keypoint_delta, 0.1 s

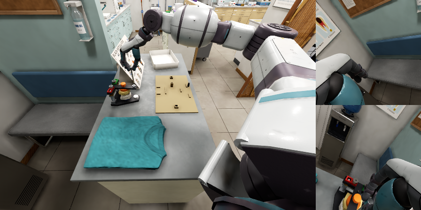R -145 329 617, -6 100 -1, -99 -6 13, 5, tips 21 47 152, 33 72 154, 9 72 154. L -565 109 209, 0 100 0, 73 1 -68, 119, tips 22 14 152, 30 -130 154, 6 -130 154. Base. Head -47 45. Camera 575, 0 71 70, 100 0 0

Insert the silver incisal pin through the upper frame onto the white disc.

R502503498493500505502500504t501509497i499495498m500496499 L500500500 B500500500
